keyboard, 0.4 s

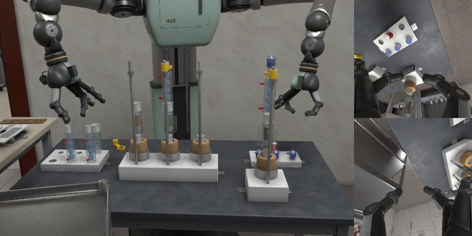R -300 319 1053, 24 96 -13, 50 -1 87, 45, tips 0 -32 145, 23 101 131, 0 31 147, -23 102 129. L 411 408 1275, -17 97 -18, 75 1 -66, 35, tips 0 27 129, 23 -100 131, 0 -25 130, -23 -102 129. Base. Camera 611, -1 31 95, 100 3 0

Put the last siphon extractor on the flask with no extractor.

R> f7 s1
